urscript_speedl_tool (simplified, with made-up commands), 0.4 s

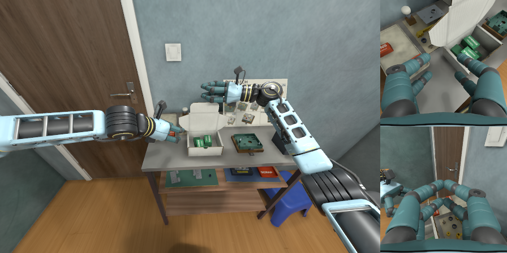R 58 190 479, -95 6 30, 30 0 95, 0, tips 19 -6 130, 19 7 131, -19 6 130, -19 -7 130. L -63 320 388, 47 63 62, 80 -1 -60, 43, tips 19 29 131, 19 -30 131, -19 -29 131, -19 29 131. Base. Camera 429, 0 61 79, 100 0 0

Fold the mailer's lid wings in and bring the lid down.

right: speedl(in_tool([-0.001, 0.000, 0.001, 0.00, 0.00, 0.00]), a=5)
right: rq_move(255)
right: set_thumb([0.000, 0.000, 0.000])
right: set_index([0.000, 0.000, 0.000])
right: set_middle([0.000, 0.000, 0.000])
right: set_ring([0.000, 0.000, 0.000])
left: speedl(in_tool([-0.016, -0.043, -0.028, -0.24, 0.13, 0.21]), a=5)
left: rq_move(157)
left: set_thumb([0.000, 0.000, 0.000])
left: set_index([0.000, 0.000, 0.000])
left: set_middle([0.000, 0.000, 0.000])
left: set_ring([0.000, 0.000, 0.000])
set_base([0.000, 0.000, 0.000])
